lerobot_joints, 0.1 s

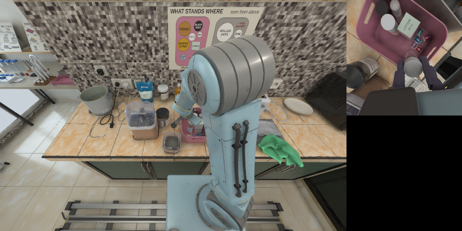R joints -46 18 -27 131 -40 30 86, 446 88 1032, 29 -28 -91, -69 -73 0, 31. Torso joints 573. Base. Head 0 49. Camera 18 185 1558, 66 0 -75, 0 -100 0
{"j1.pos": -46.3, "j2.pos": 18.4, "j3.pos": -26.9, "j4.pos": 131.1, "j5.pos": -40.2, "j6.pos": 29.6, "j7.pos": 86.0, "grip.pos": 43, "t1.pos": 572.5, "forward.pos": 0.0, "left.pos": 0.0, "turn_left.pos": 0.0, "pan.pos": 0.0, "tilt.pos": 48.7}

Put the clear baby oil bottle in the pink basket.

{"j1.pos": -46.6, "j2.pos": 21.0, "j3.pos": -27.7, "j4.pos": 132.1, "j5.pos": -40.3, "j6.pos": 25.6, "j7.pos": 89.1, "grip.pos": 0, "t1.pos": 572.6, "forward.pos": 0.0, "left.pos": 0.0, "turn_left.pos": 0.0, "pan.pos": 0.0, "tilt.pos": 48.7}
